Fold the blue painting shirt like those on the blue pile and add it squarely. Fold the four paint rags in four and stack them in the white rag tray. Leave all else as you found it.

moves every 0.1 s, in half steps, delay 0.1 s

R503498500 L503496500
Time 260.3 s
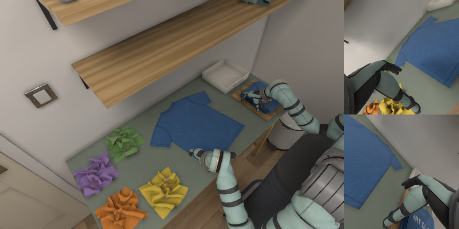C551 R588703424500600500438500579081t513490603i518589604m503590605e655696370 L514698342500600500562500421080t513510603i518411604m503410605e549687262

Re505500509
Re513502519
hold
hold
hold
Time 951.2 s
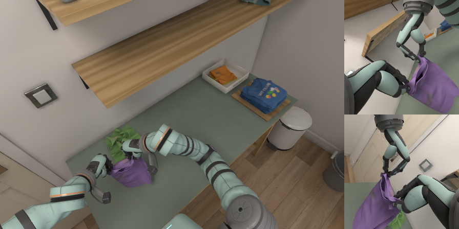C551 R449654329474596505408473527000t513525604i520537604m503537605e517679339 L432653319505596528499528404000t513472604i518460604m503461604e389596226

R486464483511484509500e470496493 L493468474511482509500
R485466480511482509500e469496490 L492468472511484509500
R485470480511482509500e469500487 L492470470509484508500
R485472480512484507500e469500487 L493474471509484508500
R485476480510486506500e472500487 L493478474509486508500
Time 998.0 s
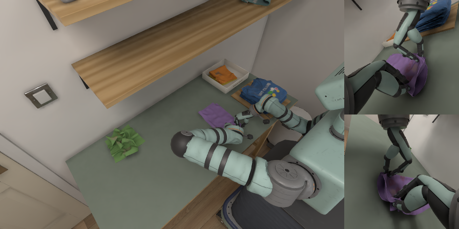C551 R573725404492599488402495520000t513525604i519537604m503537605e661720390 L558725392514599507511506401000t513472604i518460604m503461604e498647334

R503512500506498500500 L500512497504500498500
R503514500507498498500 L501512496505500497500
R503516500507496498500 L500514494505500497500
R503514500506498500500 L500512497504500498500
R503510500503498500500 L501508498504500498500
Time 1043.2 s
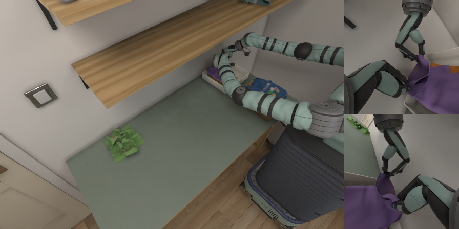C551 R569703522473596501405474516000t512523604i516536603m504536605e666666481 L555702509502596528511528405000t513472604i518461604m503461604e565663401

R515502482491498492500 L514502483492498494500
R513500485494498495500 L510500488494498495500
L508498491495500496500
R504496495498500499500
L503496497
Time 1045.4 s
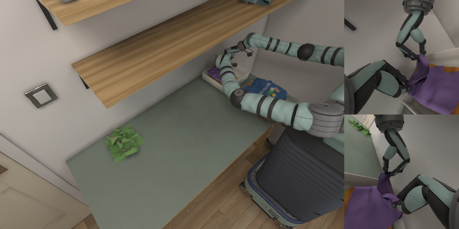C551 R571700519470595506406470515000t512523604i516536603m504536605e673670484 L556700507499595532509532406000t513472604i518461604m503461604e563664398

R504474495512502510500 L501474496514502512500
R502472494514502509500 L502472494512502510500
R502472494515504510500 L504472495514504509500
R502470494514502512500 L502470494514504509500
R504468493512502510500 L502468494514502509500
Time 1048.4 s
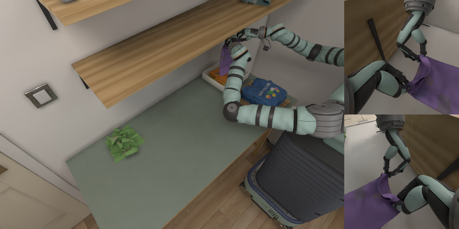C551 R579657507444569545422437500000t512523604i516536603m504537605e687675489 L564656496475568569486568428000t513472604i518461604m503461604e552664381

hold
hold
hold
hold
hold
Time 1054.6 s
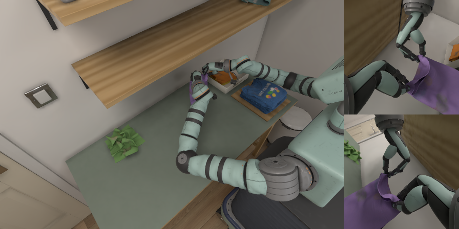C551 R529675455448578534417444502000t512523604i516536603m504537605e640681439 L514674443477577560496561421000t513472604i518461604m503461604e501675330

R519534474494498495500 L522534474494498495500
R520534473494498495500 L522534471493498496500
R522532471492498494500 L522534471491498495500
R523532472492498494500 L522532471492498494500
R522534474492498494500 L522532471492498494500
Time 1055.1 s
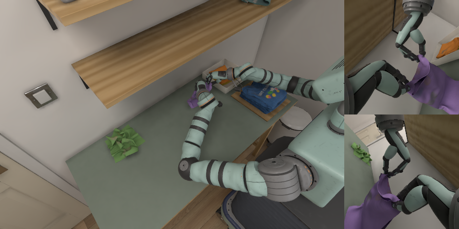C551 R535685448452583528414449504000t512523604i516536603m504537605e645686437 L520685435480582554501555417000t513472604i518461604m503461604e503681326

R519534474491498492500 L520534473492498494500
R519534474491498492500 L521536475491498492500
R519534474491498492500 L522536474491498492500
R519532474491498492500 L520534473491498492500e503510487
R519534474491498492500 L520532473489498491500
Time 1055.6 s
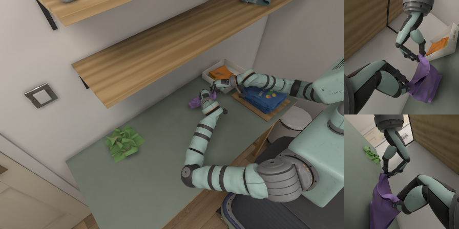C551 R540696441458588520411456506000t512523604i516536603m504536605e649690435 L526695428485587547507548413000t513472604i518461604m503461604e505687321

R519532474491498492500 L519534474488498493500
R520532473489498491500 L522534474491500492500
R520532473489496491500 L520534473491500492500
R519534474491498492500 L520532473491498492500
R519532474491498492500 L522532471491498492500
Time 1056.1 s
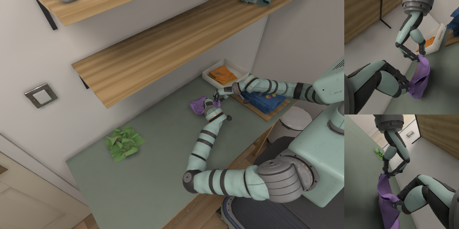C551 R546706434464593511407463508000t512523604i516536603m504536605e653694433 L532706421491592538511539409000t513472604i518461604m503461604e507691317

R522530471491498492500 L522532471489498491500
R522530471491498492500 L522530471489498491500
R523532472489498491500 L523530470491498492500
R523532472491498489500 L524532468491498492500
R523530470492496491500 L524530468491498492500
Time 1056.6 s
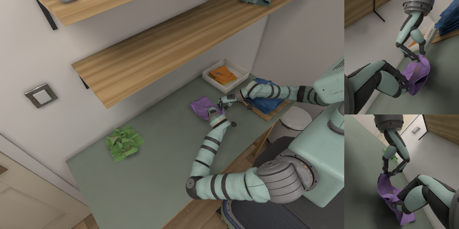C551 R552715426472596501404472509000t512523604i516536603m504536605e658697431 L538715412498595530516530406000t513472604i518461604m503461604e510696312

R521528468491496492500 L523528470489498491500
R522526471489498491500 L523528470489498491500
R520526473491498489500 L522526471489498491500
R520524473492498488500 L522524471488498493500
R520522473493498486500 L520522473485498493500
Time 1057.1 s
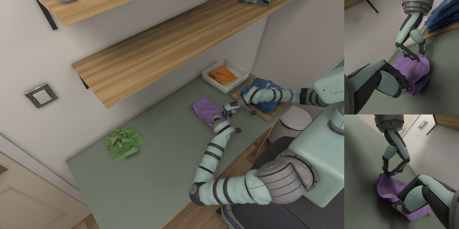C551 R558724418481598493402482509000t512523604i516536603m504536605e661699429 L544724404506598520520518404000t513472604i518461604m503461604e513700308

R521520475493498484500 L519520474485498493500
R518518479493498486500 L516518474485498493500
R515514482495500488500 L514514478487498494500
R513510485496500489500 L511510483490498497500
R509504489496500492500 L507506488493500496500
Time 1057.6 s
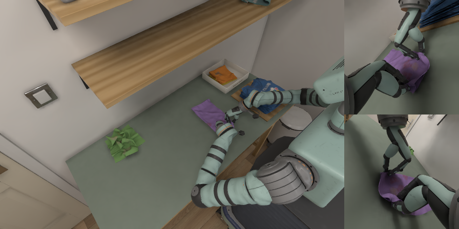C551 R563729412494599487401495509000t512523604i516536603m504536605e661699429 L549729398512599508523505403000t513472604i518461604m503461604e514701307

R504500495 L505502491
hold
R501498498 L501498498
hold
hold
R501498498506504502500 L501498498500502500500
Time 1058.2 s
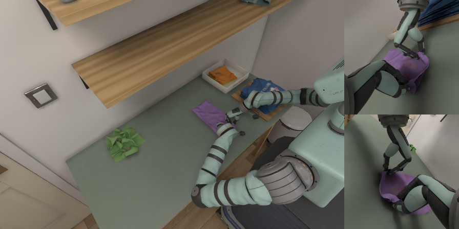C551 R564730412496599486400497509000t512523604i516536603m504536605e660698429 L549729397513599506522503403000t513472604i518461604m503461604e514701307

R504500498512508502500 L501500498503506500500e490492497
R504500498513510503500 L501500498504508498500
R501502498513512503500 L501500498504508498500
R501502498513512503500 L501500498503508500500
R504502498512510502500 L501500498503506500500
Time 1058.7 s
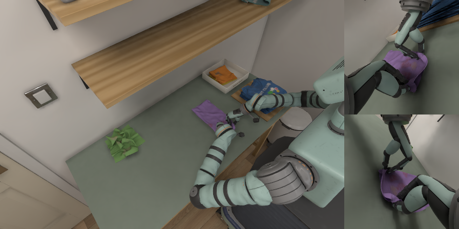C551 R564730412492600497402493517000t512523604i516535603m504536605e661702425 L549730397514599508517506402000t513472604i518461604m503461604e512699306

R504500498507506501500 L501500498501504498500
hold
hold
hold
R500500500498500496500i501496498
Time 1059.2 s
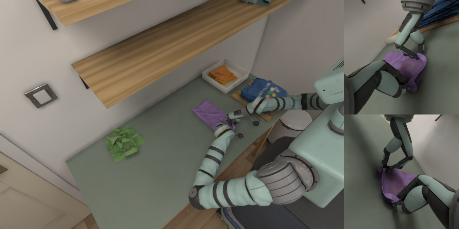C551 R564731412491600502402491520000t512523604i516535603m504536605e661703424 L549730397514599508514506401000t513472604i518461604m503462603e511699305

R500500500498500490500t501507499i501502501m499505501
R500500500498502493500t501498500i502518504m499517502
R502500501500504497500t501492500i501527503m500524501
R502500501500504500500t500489500i500525501m500526501
R500500500500504500500i500523499m501520499
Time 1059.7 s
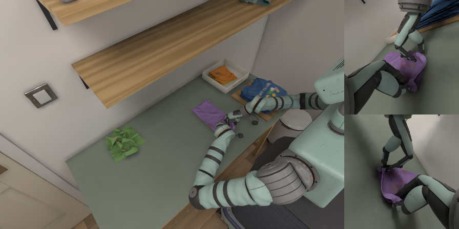C551 R564731413496600501403496523025t513518604i518553606m503557606e659703425 L549730397514599508514506401000t513472604i518461604m503461604e511699305

R500500500500506500500t500496500i500518497
R500500500i500512497m500506499
R498500499500504500500i500503499m500499500 L501500498
R496500499500504500500i500497502
R494500500498504499500t501500501i500494502m500497501
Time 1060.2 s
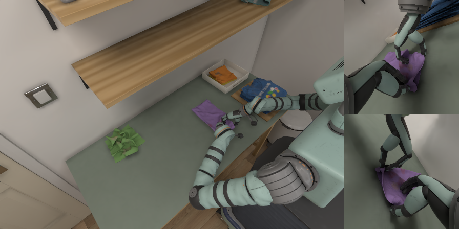C551 R564731413496600501404496527043t512513604i518569604m504567605e658704424 L549730397514599508514506401000t513472604i518461604m503462603e511699305

R493500502498506499500
R493500502500506500500
R496500502t502504500
R497500500500504500500i500499500m500499500
R499500502500504500500t501508499i500496500m500498500
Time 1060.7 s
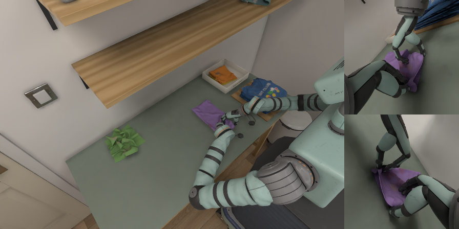C551 R562731414498600500405498531041t512511605i518564605m504564605e656704423 L549730397514599508514506401000t513472604i518461604m503462603e511699305

R500500500502502501500t501512498i500493499m500496499
Rt501512498i500493499m500496499
Rt500507499
Rt500501500i500498500m500497500
hold
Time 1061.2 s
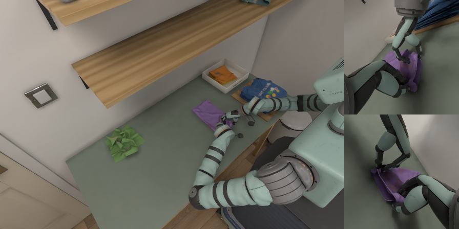C551 R562731414497600501405497532025t513521604i518558605m504558604e656705423 L549730397514599508514506401000t513472604i518461604m503462603e511699305

Rt500497501
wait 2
R494498500500504500500t500497501i500501501m500501501
R490498502500508500500t499491501i500507501m499507501
R492500504500510500500t500485501i500516501m499516501
R493500505500510500500t500484500i500519500m500518500
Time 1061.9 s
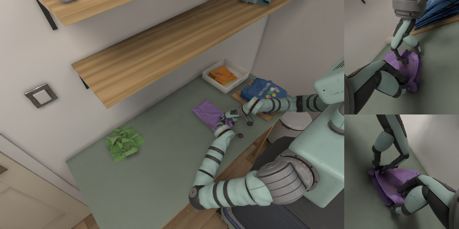C551 R561731414497600501407497537037t512515605i518564606m503565605e654705422 L549730397514599508514506401000t513472604i518461604m503462603e511699305

R495500503500510500500t501484499i500516499m500516499
R496500505500510500500t501485499i500511499m500511499
R496500505500508500500t501489499i500508499m500507500
R496498505500508500500t500493499
R498498506500510500500t499500500i500502499m500503500
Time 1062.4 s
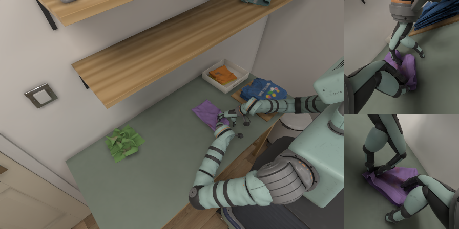C551 R559731416498600501410498544073t513496604i518582605m504581605e652706420 L549730397514599508514506401000t513472604i518461604m503462603e511699305

R498498506500510500500t500504500i500499500
R499498504500510500500i500496501m499501500
R502498501500508500500i500496501
Rm499499500
R501498498500502500500
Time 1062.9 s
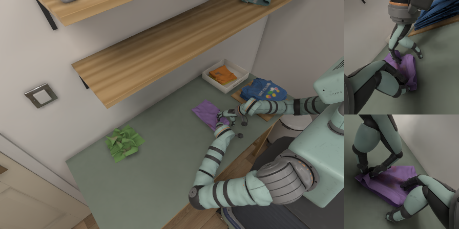C551 R559731417498600501414498551068t513500604i518579605m504581605e651707418 L549730397514599508514506401000t513472604i518461604m503462603e511699305

Rm499498501
Rm499498501
Rm499498501
Rm500497501
R502496501m500497500 Lt500492498i499505498m500500501
R502492501 Lt500498499i499496501m500492502
R501488498 Lt500505500i500486501m500484502
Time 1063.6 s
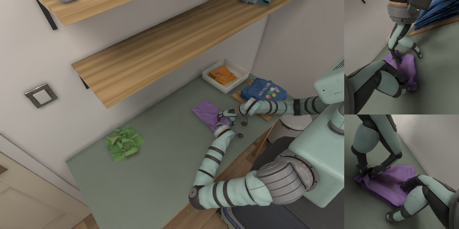C551 R559730417498600501414498551065t513500604i518578606m503578605e650707418 L549730397514599508514506401000t513472604i518460605m503461604e511699305

R501482498 Lt500508501i500482501m500481502
R501478498m500501500 Li500484500m500484500
R501476498 Li500491500m500491500
R501482498 Lt500502500m500495500
L503498500502500501500m500499500
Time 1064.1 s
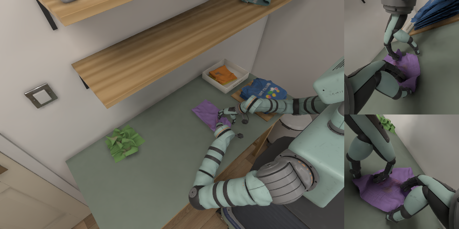C551 R559726417498600501414498551065t513500604i518578606m503578605e649707419 L549730397514599508514506401026t513479605i518441605m503440605e511699305

Lm500501500
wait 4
L500498500
hold
hold
hold
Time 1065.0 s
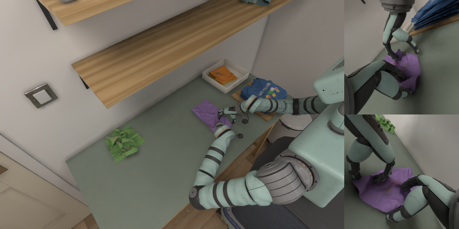C551 R559726417498600501414498551065t513500604i518578606m503578605e649707419 L549730397514599509514507401026t513480605i518441605m503441605e512699305

R502488501t500508501i500495500m500495500 L501486498
R502478504t500514501i500490500m500489500 L498474499
R501470508t500513500i500489500m500488500 L497466500
R501468514t500510500i500489500m500488500 L496462502
R499472520499500502500t500499500i500499500m500499500 L492464509
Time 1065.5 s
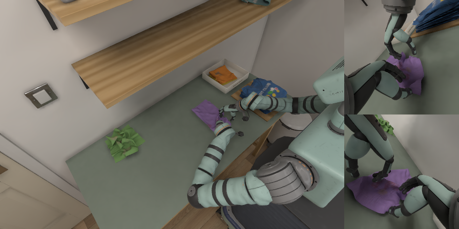C551 R559720419498600501414498551040t513513605i518567606m503566606e647705420 L548724398514599509514507401026t513480605i518441605m503441605e509697307

R495478527499500504500t500504499i500496499m500498499 L489470519
R490484536498498506500t499502500i500496500m500497500 L483476530497498500500
R489486538496498505500t500504500 L479478537
R494490523t500502500i500499500m500499500 L485486524
R498496506t500507499i500496499m500498499 L495492506
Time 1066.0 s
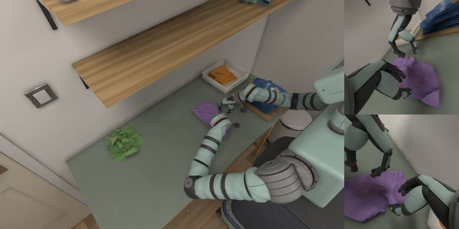C551 R556717427495600498414496551033t513516605i518562605m503562605e647702424 L543718405514599508515506401026t513480605i518441605m503441605e507692314

Rt500501500i500499500m500499500
hold
hold
hold
hold
R500498500
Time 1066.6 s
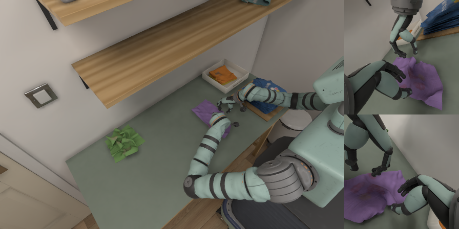C551 R556717427494600498414496551030t513518605i518561605m503561605e647702424 L543718405514599508515506401026t513480605i518441605m503441605e507692314

hold
hold
R493494518497500503500 L486492522
R483492538496498505500 L471488547499498502500
R480494546496498505500 L469488555
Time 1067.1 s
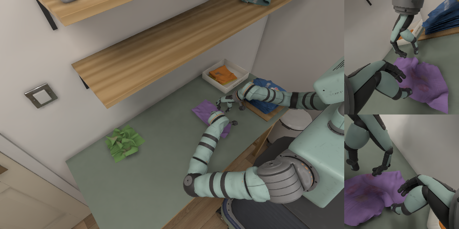C551 R554716431493600496413496550030t513518605i518561605m503561605e646700426 L540717410514599507516505401026t513480605i518441605m503441605e506691318

R481496544497500503500 L472490552
R481496539497500500500 L471492547499500502500
R482498534 L474496543
R480502533498500499500 L474502541499498502500
R479506535497500497500 L475504542497498500500
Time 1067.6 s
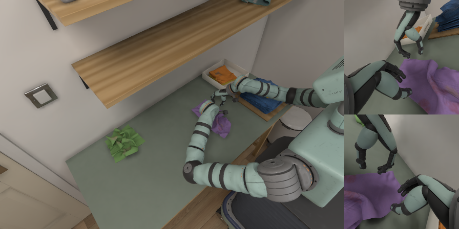C551 R547717442493600493413497550030t513518605i518561605m503561605e642696429 L531717423513599505516503401026t513480605i518441605m503441605e507687328

R480508536 L475506542
R480512536498500499500 L475510542497500500500
R479514535498500499500 L475514542
R477516533498500499500 L477516543
R480518530500500497500 L478518539499500502500
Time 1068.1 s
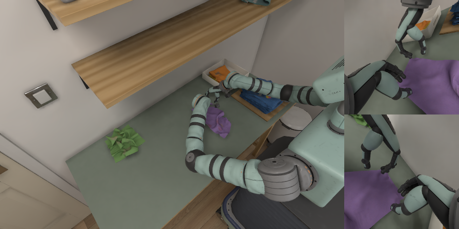C551 R541721452495599490413501550030t513518605i518561605m503561605e635692430 L524721435514599503516500401026t513480605i518441605m503441605e511684338

R481516526500500497500 L480518533497498500500
R486512520498500499500 L487514525
R493508512 L491510516
R496502505 L496502507
R500498500 L500498500
